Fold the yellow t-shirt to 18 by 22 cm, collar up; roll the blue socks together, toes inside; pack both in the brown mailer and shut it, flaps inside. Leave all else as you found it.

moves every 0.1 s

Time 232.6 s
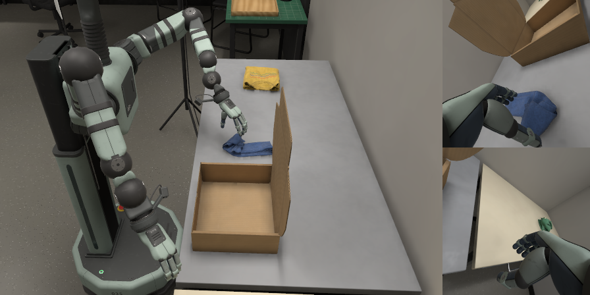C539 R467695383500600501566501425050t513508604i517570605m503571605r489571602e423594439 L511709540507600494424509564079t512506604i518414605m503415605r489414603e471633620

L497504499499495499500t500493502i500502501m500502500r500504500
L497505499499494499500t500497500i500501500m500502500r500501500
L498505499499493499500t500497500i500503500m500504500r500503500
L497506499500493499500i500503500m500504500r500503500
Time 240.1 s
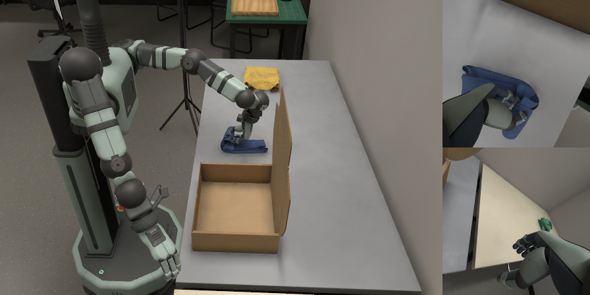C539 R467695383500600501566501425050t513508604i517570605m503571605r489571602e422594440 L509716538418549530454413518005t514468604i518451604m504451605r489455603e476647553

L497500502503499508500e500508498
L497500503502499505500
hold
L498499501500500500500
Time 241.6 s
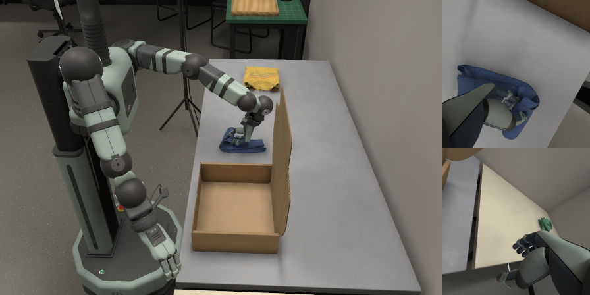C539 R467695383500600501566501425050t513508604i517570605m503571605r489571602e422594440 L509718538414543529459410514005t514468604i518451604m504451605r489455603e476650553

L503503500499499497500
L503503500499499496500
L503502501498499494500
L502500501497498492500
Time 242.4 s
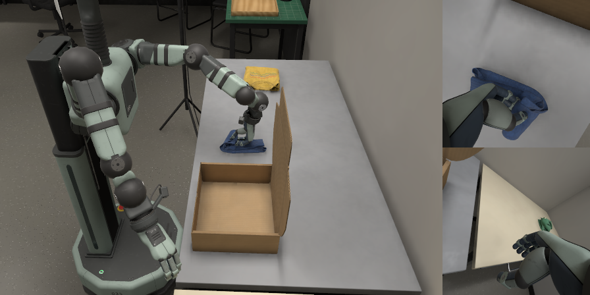C539 R467695383500600501566501425050t513508604i517570605m503571605r489571602e422594440 L513721538424561523442420517005t514468604i518451605m504451605r489455603e478643559

L500500501498499495500
hold
hold
hold
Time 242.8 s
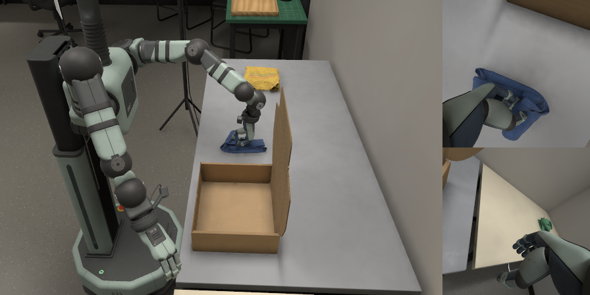C539 R467695383500600501566501425050t513508604i517570605m503571605r489571602e422594440 L513721538426564521438423517005t514468604i518451605m504451605r489455603e479641563

hold
L499499501500500499500
L499499501498500495500t500488496i499507498m500504499
L499499501497500490500t500489496i499506498m500503499
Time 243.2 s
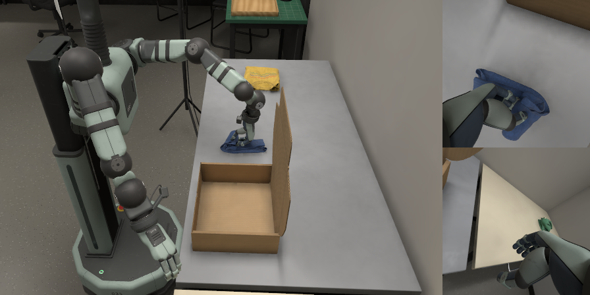C539 R467695383500600501566501425050t513508604i517570605m503571605r489571602e422594440 L513721537428567521436425518005t514468604i518450605m504451605r489455603e479639565

L499498501496500487500t500493498i499505499m500502500r500499500
L500498500496500487500t499499500i500501500m500499500r500496500
L500498499496499487500t499505501i500498500m500496500r500493499
L500499499496499487500m500498500r500495499
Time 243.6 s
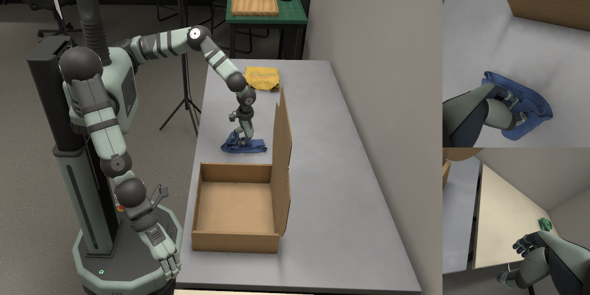C539 R467694383500600500566500425050t513508604i517570605m503571605r489571602e422594440 L514721537441579517424438521007t514469604i517450605m504450605r489452603e480633577

L500499500496500486500t499507500i500496500m499496500r500494500
L499499500496500486500t499504500i500498500m500499500r500498500
L499499501496500486500t499505500i500496500m500496500r500496500
L499500501496500486500t500501500i500499500m500498500r500498500
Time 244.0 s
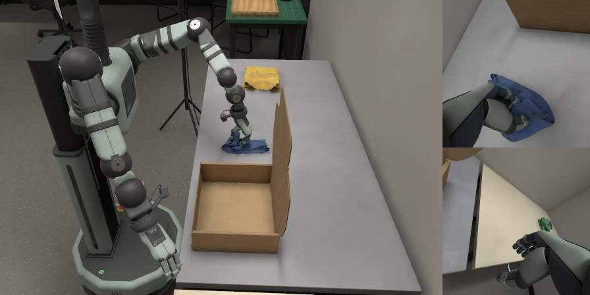C539 R467695383500600501566501425050t513508604i517570605m503571605r489571602e422594439 L515721537461591511412459524017t512476604i517446605m503447605r489446602e480630586

L500500501496500486500t500502500i500497500m500496500r500496500
L500500501496500486500m500498500r500498500
L500500501497500488500t500504500i500496500m500496500r500496500e500502510
L500499500497500490500t500501500i500498500m500499500r500499500
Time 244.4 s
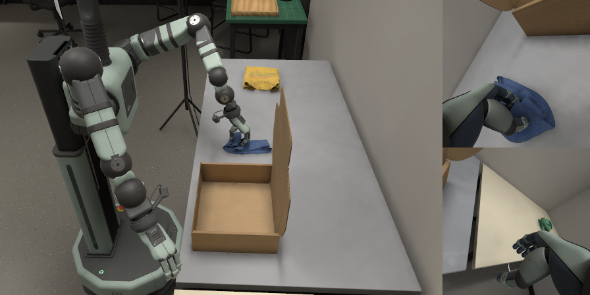C539 R467695383500600501566501425050t513508604i517570605m503571605r489571602e423594439 L516721537480598506406479526022t512478604i517443605m503443605r489443602e479629591

L500499500497500491500t500504500i500496500m500496500r500496500
L501499501498500492500t500501500i500499500m500499500r500499500
L501499501498500492500t500505500i500496500m500495500r500495500
L500499500498500492500i500496500
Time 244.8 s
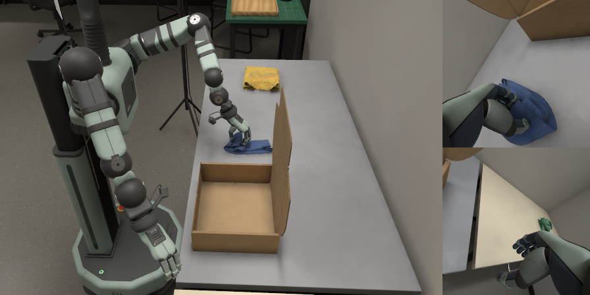C539 R467695383500600501566501425050t513508604i517570605m503571605r489571602e423594439 L517721536492600502404492527028t512481604i517440605m503440605r489440602e479629593

L499499501498500495500
hold
hold
hold
hold
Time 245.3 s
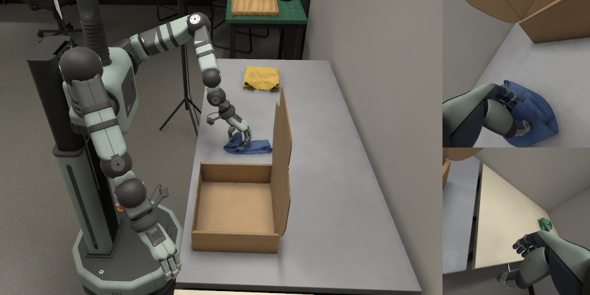C539 R467695383500600501566501425050t513508604i517570605m503571605r489571602e423594439 L517721536497600501404497527035t512484604i517437605m503437605r489437602e479629594

L498498501499500494500i500501500m500501500
L497497501497499487500
L496496502496498485500
L496497502496498485500
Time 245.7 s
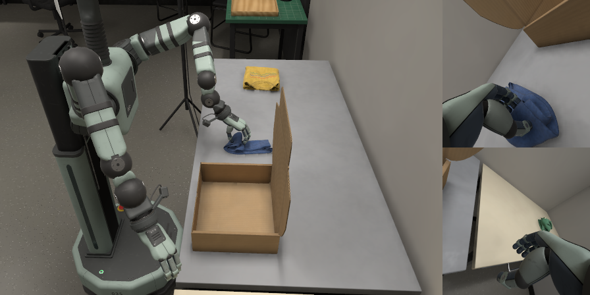C539 R467695383500600501566501425050t513508604i517570605m503571605r489571602e423594439 L517720536512599497404512525034t512484604i517438605m503438605r489437602e479629594

L496497502496499485500
L496497502496499486500t500498500i500501500m500501500r500502500
L496498502497499488500t501497500r500505500
L496498502498500491500t501492499i500504500m500502500r500506500
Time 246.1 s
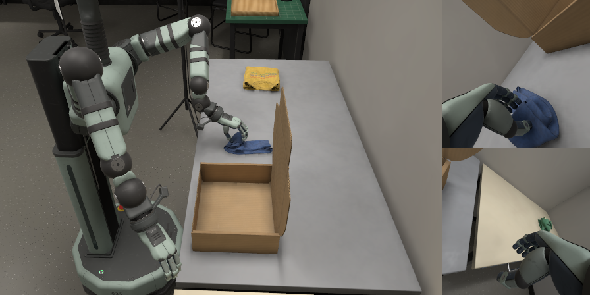C539 R467695383500600501566501425050t513508604i517570605m503571605r489571602e423594439 L517719537532595492408533523032t512483604i517438605m503438605r489438602e480631592

L495498501498500493500t500498500i500502500m500503500r500502500
L495499502499500493500t500498500i500501500m500501500r500502500
L495499502499500493500t500493498i500504499m500503499r500504500
L495499502499500495500t501486497i500508499m500504499
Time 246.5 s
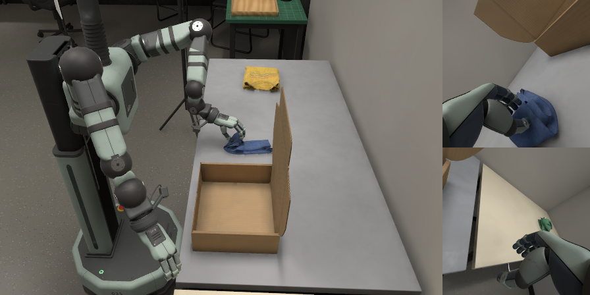C539 R467695383500600501566501425050t513508604i517570605m503571605r489571602e423594439 L515718537540591491412542522027t513480604i517440605m503440605r489442602e481634590

L497499501500500504500t501484496i500509498m500505499
L499500500503499512500m500504499r500502500
L500500500504500516500t501492498i500505499m500504499r500503500
L500500500504500517500m500504500r500503500
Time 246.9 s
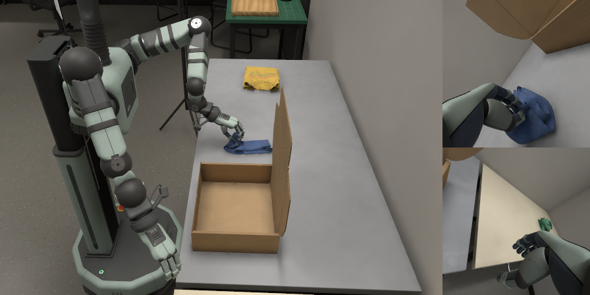C539 R467695383500600500566501425050t513508604i517570605m503571605r489571602e423594439 L514719537532594493408533522005t514465601i517449603m503445604r489446602e479630592

L500500501504500518500i500504500r500503500
L500500501504500518500t500495499i500505499m500503500r500503500
L500500500504500517500t500494498m500503499r500503500
L499501501504500516500i500505498m500503499r500503500
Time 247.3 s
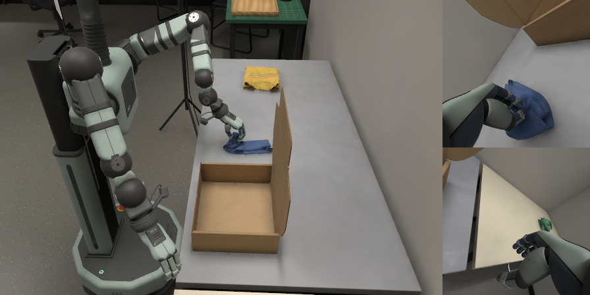C539 R467695383500600500566501425050t513508604i517570605m503571605r489571602e423594439 L514719537503600500403503524002t514464601i518450604m503449604r489450602e478627594

L498501501502500512500t500498499i500503499m500501500r500501500
L497500501501500506500t499506502i500499501m500498501r500496500
L495500502501500504500t499513503i500493502m500494502r500492500
L496500502501500503500t499511503i500496501m500496501r500495500
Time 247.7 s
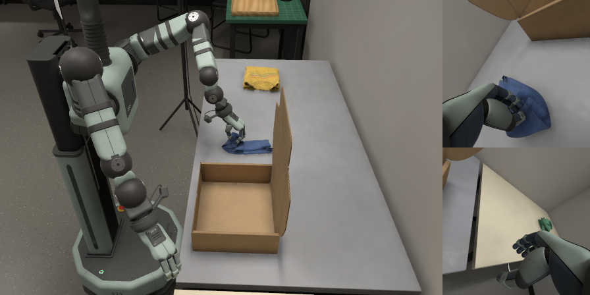C539 R467695383500600501566501425050t513508604i517570605m503571605r489571602e423594439 L513720538490599503403490523008t513469603i518449605m503448605r489448602e478626593

L496500502501500503500t499511501i500494500m500495500r500494500
L496500502t500503500i500499500m500499500r500499500
L496500501499500499500t500504500i500497500m500497500r500497500e501504503
L496501502498500495500t500501500m500499500
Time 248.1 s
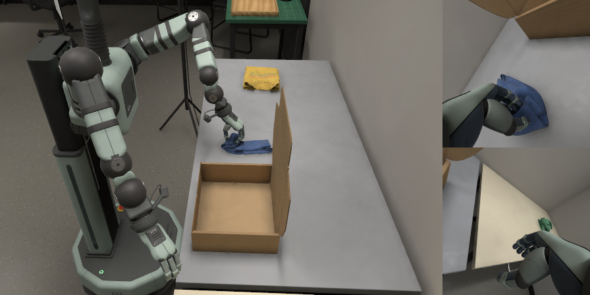C539 R467695383500600501566501425050t513508604i517570605m503571605r489571602e423594439 L511720538488599503404488523021t513477604i518444605m503444605r489444602e478627594

L496501502498500493500t500505500i500495500m500495500r500495500
L495501502498500492500t500501500i500499500m500499500r500499500
L495501501499500492500t500504500i500496500m500496500r500496500
L496501502499500493500t500502500i500499500m500499500r500499500
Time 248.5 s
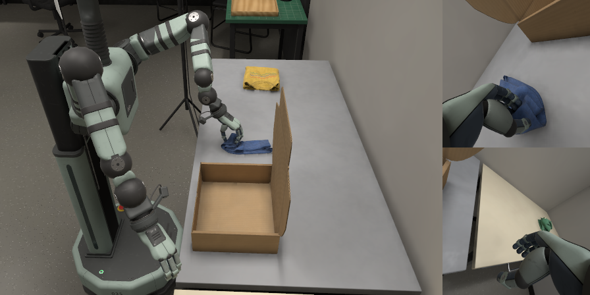C539 R467695383500600500566501425050t513508604i517570605m503571605r489571602e422594440 L510721538500600501403499524027t512480604i518441605m503441605r489440602e478627594

L496501502498500493500t500505500i500495500m500495500r500495500
L496501502497500492500t500502500i500499500m500499500r500499500
L496503502497500488500t500504500i500496500m500496500r500496500
L496504502497500485500t500501500i500499500m500499500r500499500
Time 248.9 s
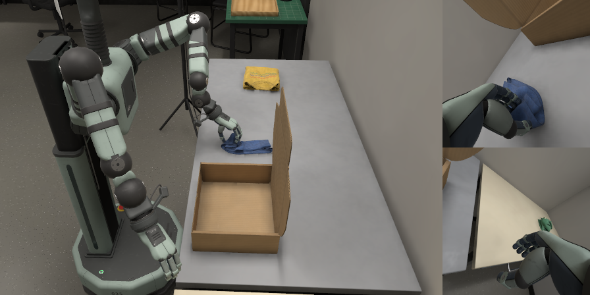C539 R467695383500600500566501425050t513508604i517570605m503571605r489571602e423594440 L509722539513599497404513524034t512484604i518438605m503437605r489437602e479629593

L496505501496500484500t500505500i500495500m500496500r500495500
L496504501496500485500t500506500i500494500m500495500r500494500
L497502501498500490500m500495500
hold
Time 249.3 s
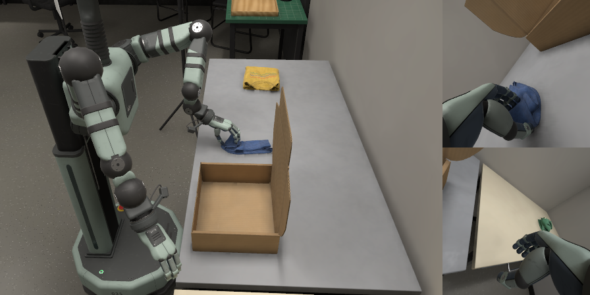C539 R467695383500600501566501425050t513508604i517570605m503571605r489571602e423594440 L509723539533594492409534523045t512489604i518432605m503432605r489431602e481634588

hold
Lt501501500
hold
hold
Lt501502500
hold
hold
Lt501502501
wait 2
L499501500499500499500t501500500i500501500m500501500r500501500
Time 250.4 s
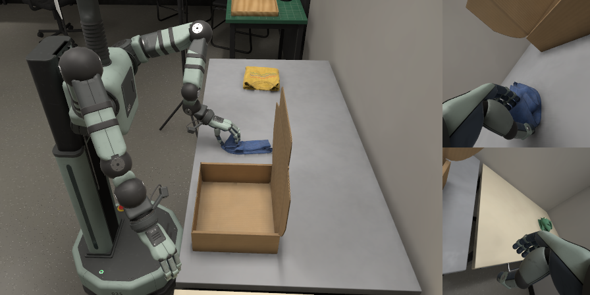C539 R467695383500600501566501425050t513508604i517570605m503571605r489571602e423594440 L509723539533594492409534522047t513490605i518431605m503431605r489430602e481634588

L500501500t500498500i500502500r500505500
L501501501499500498500t501491499i500505500m500503500r500506500
Lt501486498i500508499m500504499
L501500500499500498500t501485498i500509499m500505499r500505500
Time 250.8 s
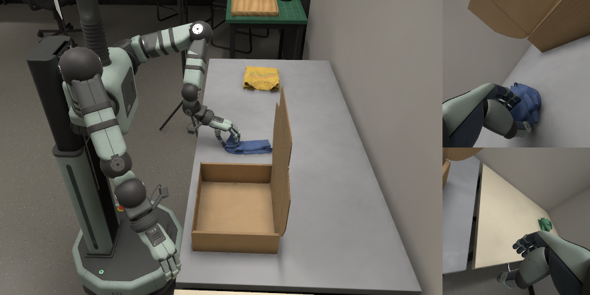C539 R467695383500600501566501425050t513508604i517570605m503571605r489571602e423594439 L509723539535593491409536522037t513484604i518435605m503433605r489435602e481635588

L501499500499500498500t501488498i500508499m500506499r500506500
L500499500t500491498i500507499m500506499r500506500
L500498500t500494499i500506500m500506500r500506500
L501498500500500500500r500505500
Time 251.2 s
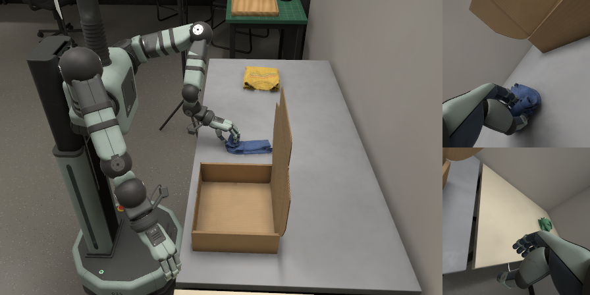C539 R467695383500600501566501425050t513508604i517570605m503571605r489571602e422594440 L510723538536593491410537522016t514471602i518444604m503440604r489442602e481635587

L501498500i500503500m500504500r500505500
L501498501500500501500m500503500r500505500
L501498501500500502500t500500501m500503500
L501497500501500504500t500501501r500503500
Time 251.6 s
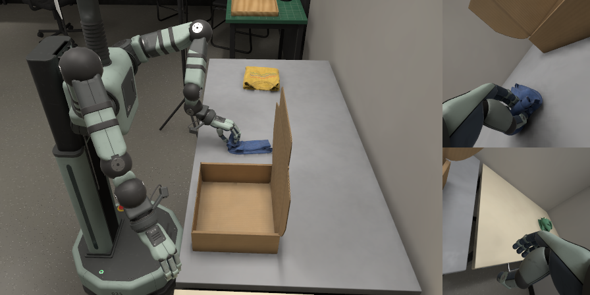C539 R467695383500600501566501425050t513508604i517570605m503571605r489571602e423594440 L511723538535593491409536522012t514470602i518447604m503445604r489447602e481633588

L501496500502500505500t499500500i500502500m500502500
L502496500502500506500t500494498i500504499m500503500r500502500
L501496500501500507500t500493498i500505499
L501496500t501493498i500505499m500503500r500502500
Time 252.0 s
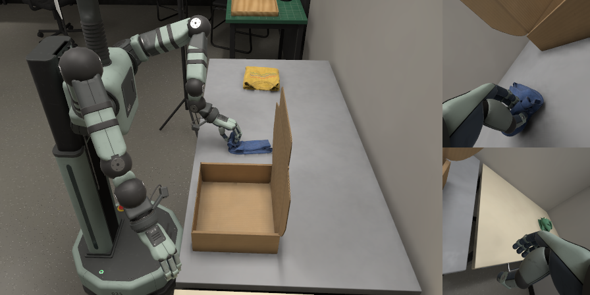C539 R467695383500600501566501425050t513508604i517570605m503571605r489571602e423594440 L512721538526596493406527523008t513469602i518449604m503447604r489449602e479629590

L500496500500500502500t500494498
L499496501501500505500t500494498i499505499m500503499r500502500
L500496501502500509500t500493498
L501495500503500511500r500502500
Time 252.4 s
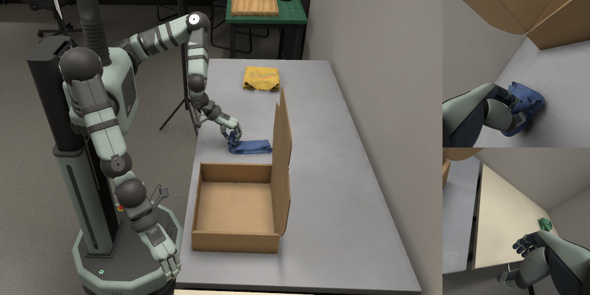C539 R467695383500600501566501425050t513508604i517570605m503571605r489571602e423594440 L512720538518598495405519523006t513468602i517450604m503449604r489451603e478627592

L502495500503500511500i500505499m500502500
L503495500502499511500t501493498i500506499m500503500
L502495500502499511500i500506498r500502499
L502495500503499511500t501492497i500507498m500503499e500499502
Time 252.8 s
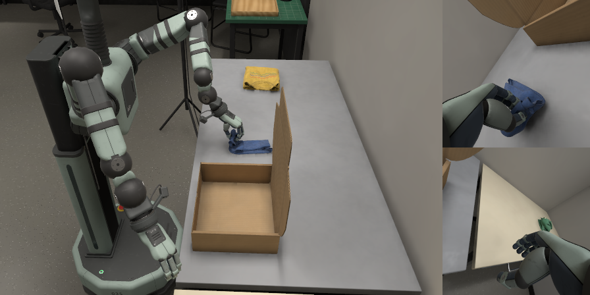C539 R467695383500600501566501425050t513508604i517570605m503571605r489571602e423594440 L513718538501600499403502523005t513468603i517450605m503450605r489452603e477624593

L502495500502499510500t500491497m500503499r500502500e500500501
L501497501501500506500
hold
Lt501490497
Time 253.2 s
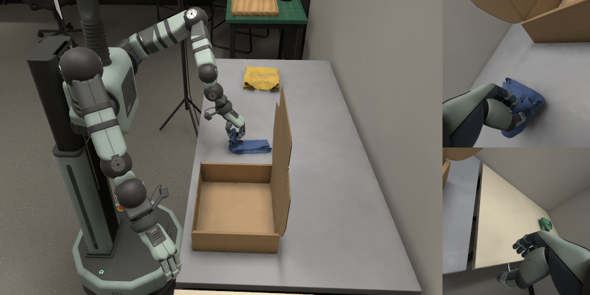C539 R467695383500600501566501425050t513508604i517570605m503571605r489571602e423594439 L513717538492600501403492522005t514468603i518451605m503451604r489454603e477624593

L499500501500500500500r500501500
L499500501500500501500i500507498m501503499
L498499501502500505500t500490496
L498499501503501510500r500501499
L498499501504501512500t500489496
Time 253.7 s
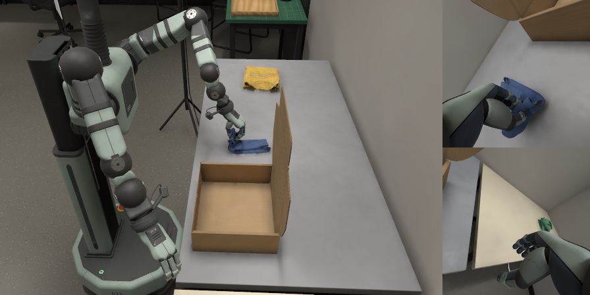C539 R467695383500600501566501425050t513508604i517570605m503571605r489571602e422594440 L512717538484599504404483522005t514468603i518451605m504451604r489455603e477624592

L498499502504501513500m500503499
L498499502504502514500
L498499502504502514500r501501500
L499499501504501514500i499508497m500503499
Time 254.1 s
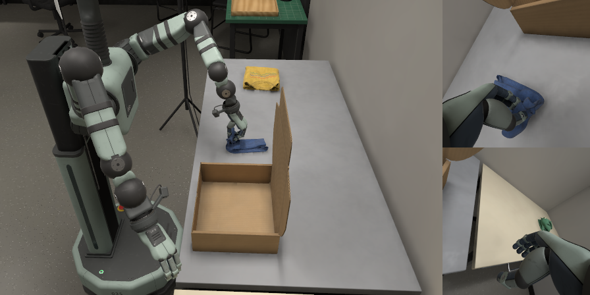C539 R467695383500600501566501425050t513508604i517570605m503571605r489571602e423594439 L511716538467594510409465523004t514468603i518451605m504451605r489455602e477624589

L499500501504501515500
L499500501504502515500r500501500
L499500501504502515500i499507498
L499501501505502515500
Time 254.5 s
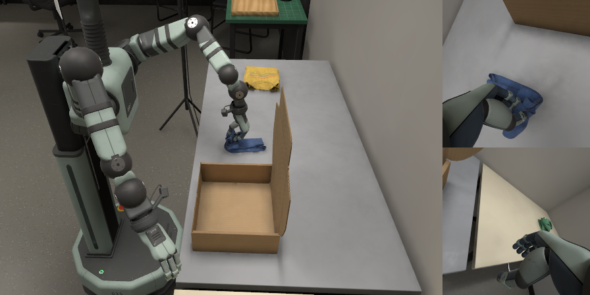C539 R467695383500600501566501425050t513508604i517570605m503571605r489571602e422594440 L511716538447583516420445522004t514468604i518451605m504452604r490456602e478627580

L499501501505502516500
L500500501505501516500m500503499
L500501502505501516500
L500501502504501516500
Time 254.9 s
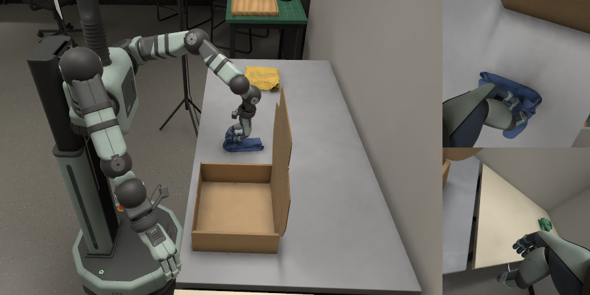C539 R467695383500600500566501425050t513508604i517570605m503571605r489571602e422594440 L510716539427564524438423518004t514468604i517452605m504452604r490456602e478635565

L500501500504502516500i500508497
L500501499504502515500
L499500498504502514500e497531485
L499500501503501512500
